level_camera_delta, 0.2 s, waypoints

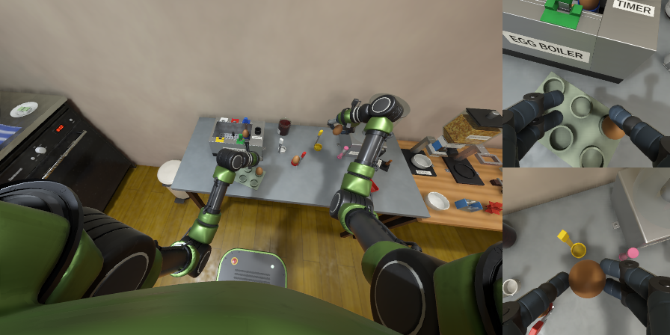R 405 568 567, 14 90 42, 95 0 -32, 30, tips 0 -24 145, 12 22 146, -12 24 147. L -14 679 470, -3 83 56, 100 0 6, 46, tips 0 32 145, 12 -31 146, -12 -31 146. Base. Camera 808, 0 85 53, 100 0 0

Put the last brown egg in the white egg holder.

R499500500500500500485t500510497i500492498m500490497 L499500500500500500500t500500500i500500500m500500500 B497473501
